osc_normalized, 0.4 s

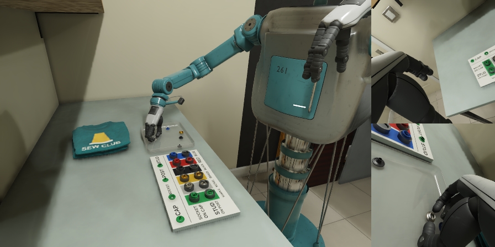R 521 -302 0, 3 2 -100, 83 55 4, 10, tips 17 29 106, 18 65 107, 6 43 74. L 398 222 349, 0 0 -100, -100 0 0, 96, tips 15 12 123, 21 -106 124, 4 -106 125. Base. Camera 866 431 429, -51 -76 -41, -83 56 0

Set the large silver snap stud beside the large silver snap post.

[0.005, 0.007, -0.004, 0.000, 0.000, 0.000, 0.93, -0.001, 0.030, 0.001, 0.001, -0.034, 0.000, 0.000, 0.000, 0.000, 0.000, 0.000, 0.000, 0.000, 0.000, 0.000, -1.00, 0.000, 0.000, 0.000, 0.000, 0.000, 0.000, 0.000, 0.000, 0.000, 0.000, 0.000, 0.000]
